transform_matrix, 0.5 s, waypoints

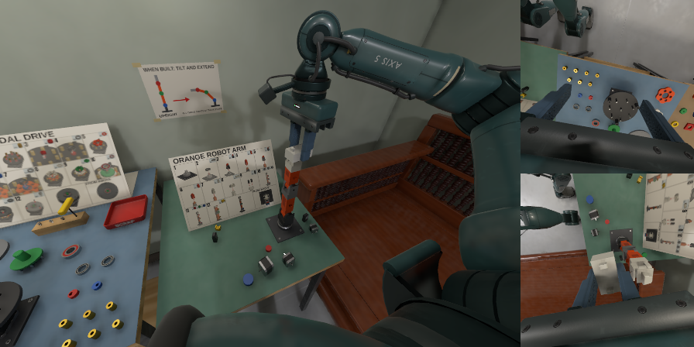R 400 -247 412, 0 0 -100, 99 13 0, 30. L 274 393 379, 0 0 -100, 0 100 0, 110. Base. Head -22 38. Camera 109 -32 622, 73 -29 -62, -37 -93 0
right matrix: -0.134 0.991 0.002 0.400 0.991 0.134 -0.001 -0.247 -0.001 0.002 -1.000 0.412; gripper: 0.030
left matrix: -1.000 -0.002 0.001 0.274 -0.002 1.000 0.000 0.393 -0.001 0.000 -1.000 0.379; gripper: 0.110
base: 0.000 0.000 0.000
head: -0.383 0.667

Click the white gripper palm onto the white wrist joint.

right matrix: -0.005 1.000 -0.002 0.472 1.000 0.005 -0.006 -0.289 -0.006 -0.002 -1.000 0.408; gripper: 0.000
head: -0.381 0.667
